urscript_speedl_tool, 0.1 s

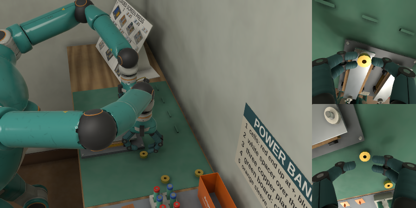R -34 833 902, 0 100 0, 100 0 -3, 33, tips 0 -26 129, 12 24 131, -12 24 131. L -90 822 1104, 0 100 -1, 47 0 -89, 28, tips 0 24 129, 12 -21 130, -12 -21 131. Base. Camera 1690, 1 58 82, 100 -1 0

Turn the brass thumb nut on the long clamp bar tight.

speedl(in_tool([0.000, 0.000, 0.000, 0.00, 0.00, 0.00]), a=5) # right
rq_move(188) # right
set_thumb([0.000, 0.000, 0.000]) # right
set_index([0.000, 0.000, 0.000]) # right
set_middle([0.000, 0.000, 0.000]) # right
speedl(in_tool([-0.004, 0.000, 0.002, -0.03, 0.01, -2.24]), a=5) # left
rq_move(200) # left
set_thumb([0.000, -0.009, 0.000]) # left
set_index([0.000, 0.000, 0.000]) # left
set_middle([0.000, 0.000, 0.000]) # left
set_base([0.000, 0.000, 0.00])
